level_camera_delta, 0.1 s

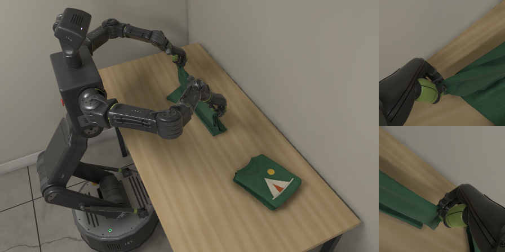R 89 1115 1204, 1 100 1, 91 -1 42, 0, tips 18 50 120, 22 60 126, 4 52 124, -12 51 122, -28 53 109. L -89 1114 1577, 1 100 -1, -91 1 -41, 0, tips 15 -45 121, 16 -60 125, 3 -58 124, -12 -54 122, -28 -56 110. Base. Camera 1261, -2 71 71, 100 3 0

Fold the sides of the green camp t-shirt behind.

R488512494500500500500t504529480i498472488m501492496r500501500l500500500 L488512494500500500500t506467479i504524489m501510496r500500500l500500500 B500500500
